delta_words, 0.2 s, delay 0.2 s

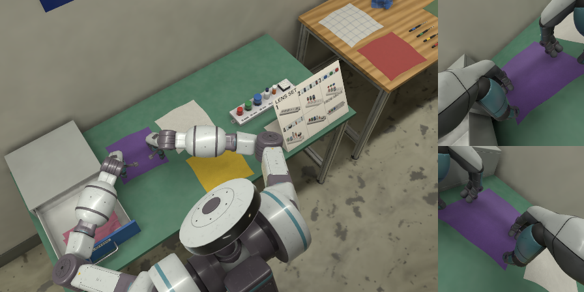R -383 1693 1041, 0 100 0, -64 0 77, 46, tips 21 25 153, 30 91 154, 6 92 154. L -545 1693 947, 0 100 0, 37 0 -93, 47, tips 21 -24 153, 30 -91 154, 6 -92 155. Base. Camera 1742, -4 85 53, 100 5 0

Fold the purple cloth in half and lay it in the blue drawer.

R right 2 down 24 near 2 tipaway 0 close 1t500500500i500500501 L right 1 down 22 near 1 tipaway 0 open 1t500500500i500500501 B500500500
